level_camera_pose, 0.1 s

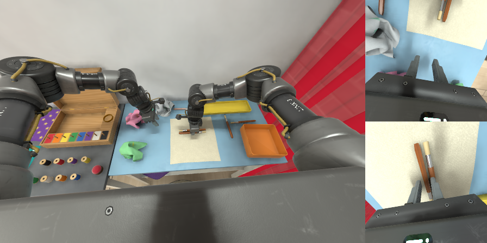R 61 660 357, 0 100 0, -6 0 100, 24. L -149 586 381, 22 97 1, 6 0 -100, 33. Base. Head -5 57. Camera 687, 0 84 54, 100 0 0
R515665339500600500494500600024 L463647345522597501506500400033 B500500500 E500500

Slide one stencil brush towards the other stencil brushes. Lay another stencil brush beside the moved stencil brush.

E501500
